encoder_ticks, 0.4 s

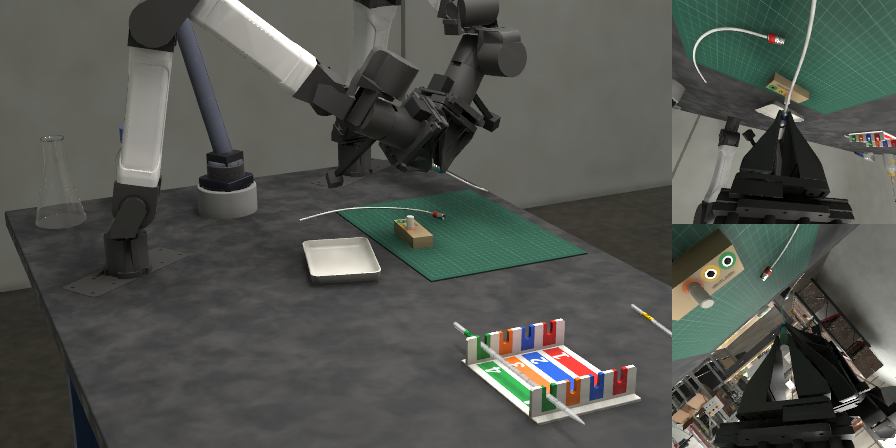R joints 39 10 119 -8 55 15, 346 63 110, 19 88 -43, -76 41 50, 11. L joints 23 14 95 66 54 -78, 357 106 101, -15 -57 -81, 97 -23 -2, 8. Camera 1194 -1382 581, -54 78 -32, 82 57 -2
2486,2164,3400,1959,2677,2217,11,2305,2205,3124,2799,2665,1158,8

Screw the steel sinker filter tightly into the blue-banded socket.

2447,2201,3430,1907,2646,2772,9,2305,2205,3124,2798,2665,1158,0
